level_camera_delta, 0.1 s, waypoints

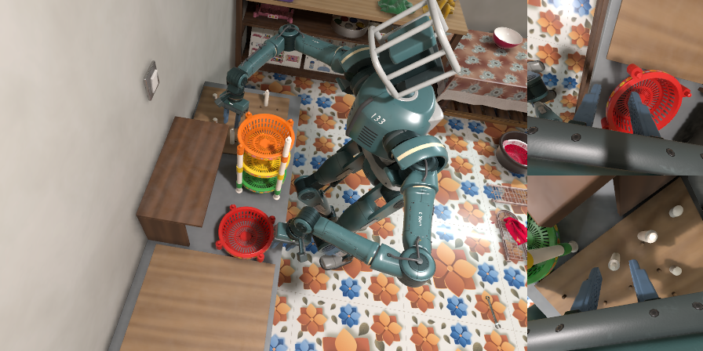R -47 1082 973, -9 98 -18, -87 0 49, 40. L 144 1091 449, -24 97 1, -97 -24 7, 40. Base. Camera 1219, 7 83 55, 100 -8 0

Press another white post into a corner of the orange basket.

R502512497 B500500500
